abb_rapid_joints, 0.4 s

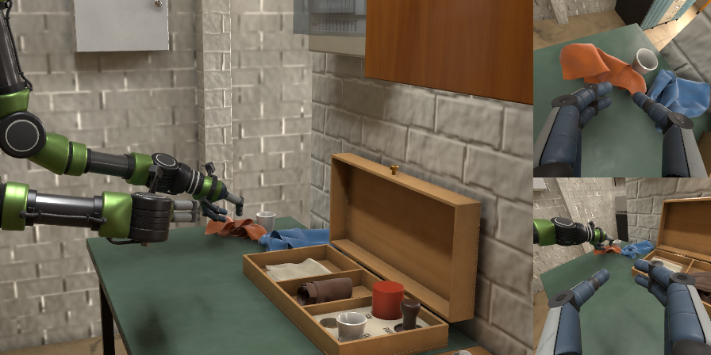R joints 5 -21 102 81 -90 -2, 416 -38 210, 69 69 -21, 71 -70 0, 34, tips 0 -26 145, 12 25 147, -12 25 146. L joints 8 1 74 66 -15 62, 632 317 83, 62 40 -68, 71 -65 26, 28, tips 0 23 145, 12 -22 147, -12 -22 147. Torso joints 772. Base. Camera 101 -1365 586, 34 91 -23, 94 -35 0
T_ROB_R: MoveAbsJ [5.5,-21.0,101.6,80.8,-89.8,-1.7], vmax, fine, tool0;
T_ROB_R: g_MoveTo 34.1;
T_ROB_R: Set_thumb [0.0,-26.3,145.3];
T_ROB_R: Set_index [11.5,24.9,146.8];
T_ROB_R: Set_middle [-11.5,25.0,146.5];
T_ROB_L: MoveAbsJ [8.2,1.1,74.2,66.2,-15.4,62.2], vmax, fine, tool0;
T_ROB_L: g_MoveTo 28.0;
T_ROB_L: Set_thumb [0.0,23.3,145.3];
T_ROB_L: Set_index [11.5,-21.9,146.8];
T_ROB_L: Set_middle [-11.5,-21.8,146.7];
Set_torso [771.8];
Set_base [0.0,0.0,0.0];

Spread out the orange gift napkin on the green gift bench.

T_ROB_R: g_MoveTo 34.3;
T_ROB_R: Set_thumb [0.0,-26.4,145.3];
T_ROB_R: Set_index [11.5,25.0,146.8];
T_ROB_R: Set_middle [-11.5,25.1,146.4];
T_ROB_L: MoveAbsJ [6.0,2.0,76.6,21.7,-21.0,94.6], vmax, fine, tool0;
T_ROB_L: g_MoveTo 27.7;
T_ROB_L: Set_thumb [0.0,22.7,145.3];
T_ROB_L: Set_index [11.5,-22.0,146.8];
T_ROB_L: Set_middle [-11.5,-21.9,146.6];
Set_base [0.1,-0.1,0.0];
